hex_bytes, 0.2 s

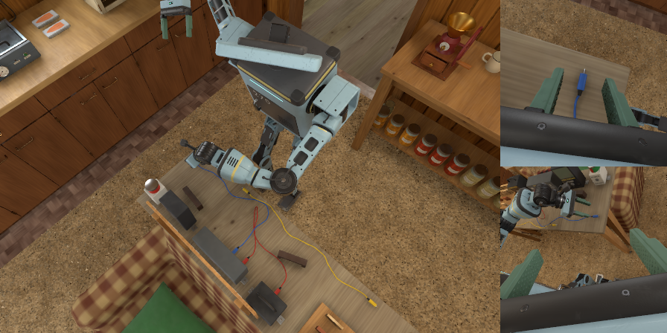R -322 861 1017, -4 66 -75, -88 33 33, 110. L -311 1231 687, -47 79 38, 63 0 78, 50. Base. Camera 1308, -4 89 46, 100 5 0

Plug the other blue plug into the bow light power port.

80080080080080080000082B8178337DE7FA82C8C9800800800
